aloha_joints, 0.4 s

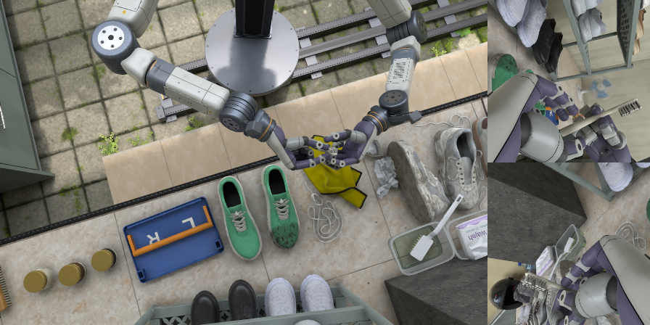R joints 93 19 -90 87 79 -17 125, 614 174 287, -13 99 -2, 90 11 -42, 0, tips 14 38 124, 16 57 126, 7 44 71, -10 41 63, -21 40 57. L joints 27 46 -15 104 109 -34 67, 600 193 250, 10 -95 29, -95 -1 31, 28, tips 15 -25 124, 23 -67 125, 6 -68 125, -10 -40 66, -21 -39 60. Torso joints 515. Base. Camera 752 -11 1066, -13 0 -99, -5 100 0
[0.468, 0.807, -0.254, 1.808, 1.899, -0.593, 1.170, 0.29, 0.015, -0.025, 0.124, 0.023, -0.067, 0.125, 0.006, -0.068, 0.125, -0.010, -0.040, 0.066, -0.021, -0.039, 0.060, 1.630, 0.337, -1.575, 1.512, 1.377, -0.305, 2.175, 0.00, 0.014, 0.038, 0.124, 0.016, 0.057, 0.126, 0.007, 0.044, 0.071, -0.010, 0.041, 0.063, -0.021, 0.040, 0.057, 0.515, 0.000, 0.000, 0.000]

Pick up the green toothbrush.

[0.481, 0.677, -0.207, 1.723, 1.995, -0.681, 0.962, 0.15, 0.015, -0.032, 0.124, 0.023, -0.059, 0.125, 0.006, -0.061, 0.125, -0.010, -0.040, 0.067, -0.021, -0.039, 0.060, 1.631, 0.337, -1.574, 1.514, 1.373, -0.305, 2.179, 0.00, 0.015, 0.039, 0.124, 0.016, 0.056, 0.125, 0.007, 0.043, 0.072, -0.010, 0.041, 0.063, -0.021, 0.040, 0.057, 0.516, 0.000, 0.000, 0.000]
